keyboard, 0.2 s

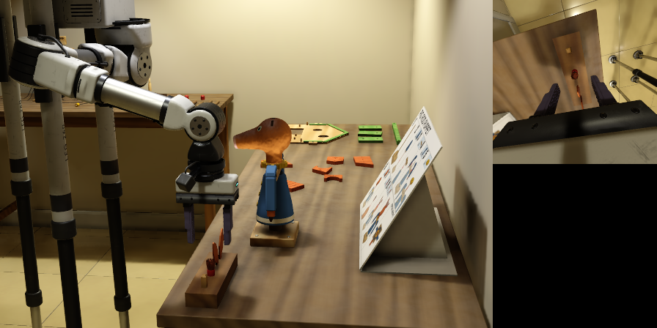R -83 487 1279, 0 100 0, -98 0 18, 60. Base. Camera 594, -1 26 97, 100 2 0

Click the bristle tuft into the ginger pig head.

> x3
